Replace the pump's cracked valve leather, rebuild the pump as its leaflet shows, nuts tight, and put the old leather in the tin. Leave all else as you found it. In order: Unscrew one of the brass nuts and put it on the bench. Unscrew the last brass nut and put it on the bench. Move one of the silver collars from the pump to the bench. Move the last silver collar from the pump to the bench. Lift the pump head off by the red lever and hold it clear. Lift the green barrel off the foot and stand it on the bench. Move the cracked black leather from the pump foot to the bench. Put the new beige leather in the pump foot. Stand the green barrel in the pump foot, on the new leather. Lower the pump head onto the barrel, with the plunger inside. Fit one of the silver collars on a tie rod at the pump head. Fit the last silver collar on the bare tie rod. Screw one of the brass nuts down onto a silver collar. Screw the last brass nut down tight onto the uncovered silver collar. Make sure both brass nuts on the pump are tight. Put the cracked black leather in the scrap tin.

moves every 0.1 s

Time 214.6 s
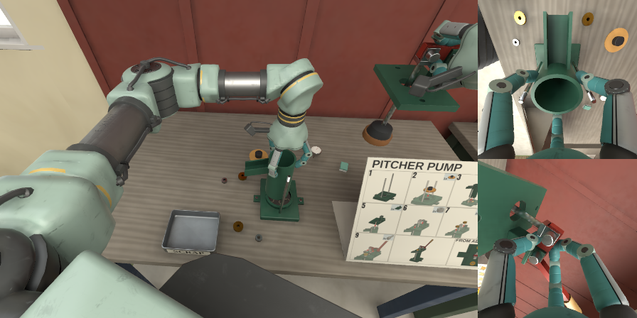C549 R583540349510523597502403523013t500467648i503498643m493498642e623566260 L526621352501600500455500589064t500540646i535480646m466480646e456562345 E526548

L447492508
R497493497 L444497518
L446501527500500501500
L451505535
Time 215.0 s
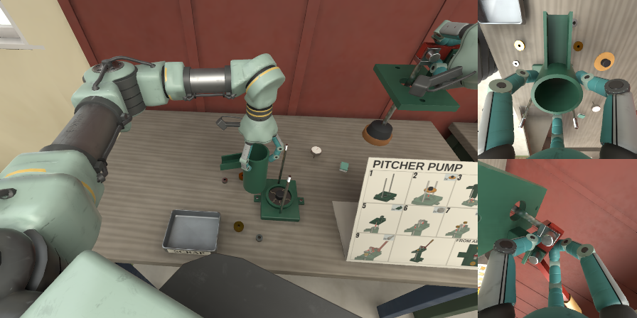C549 R583540349510523597502403523013t500467648i503498643m493498642e624566260 L508622359501600500455500589064t500540646i535480646m466480646e440562344 E526548

L455506540
L457506542
L458506542
L457506542
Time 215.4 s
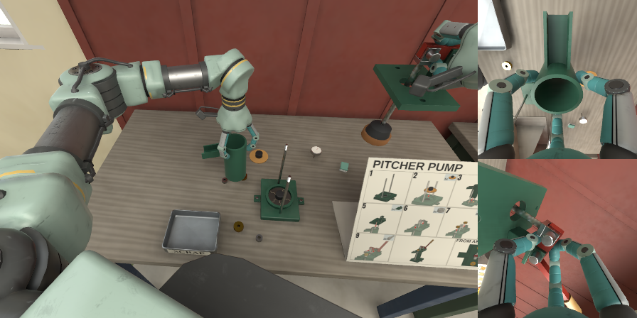C549 R583540349510524597502403524013t500467648i503498643m493498642e624566259 L495626372500600499455501589064t500540646i535480646m466480646e430562342 E526548

L458506541
L462507536
L470508528
L481511516
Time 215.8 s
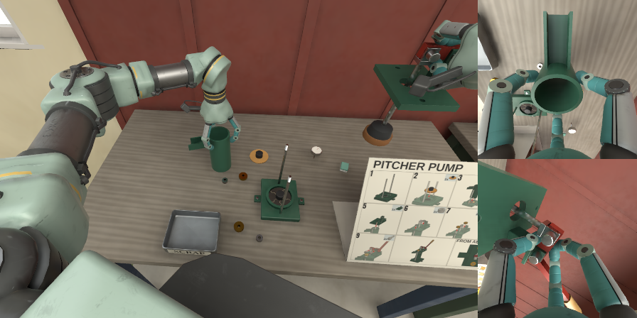C549 R583540349510524597502403524013t500467648i503498643m493498642e624566259 L482630385500600499455501589064t500540646i535480646m466480646e426563341 E526548

L491517507t500476493i470518487m530516488
L498514499t500492498i489507497m511506497
L501508497t500501500i501500500m499500500
Lt500502500i501499500m498499500
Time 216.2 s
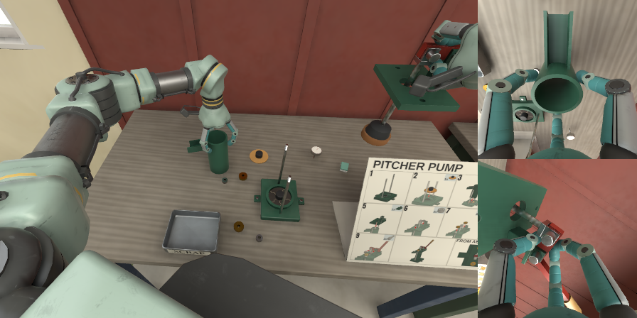C549 R583540349510523597502403523013t500467648i503498643m493498642e624566259 L480636388500600500455500589068t500542646i537479646m464479646e427566341 E526548

Lt500503500i502498500m497499500
Lt500503500i503498500m497498500
Lt500512500i510494500m490494500
Li509495500
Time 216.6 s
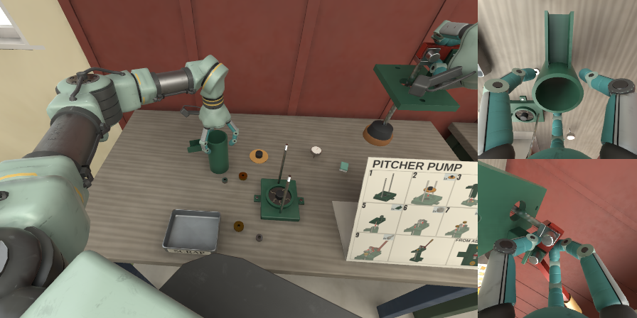C549 R583540349510523597502403523013t500467648i503498643m493498642e624566260 L480636389500600500455500589082t500550646i543475647m458476646e427566341 E526548

Lt500507500i506496500
Lm497498500
L499499497
L499499497
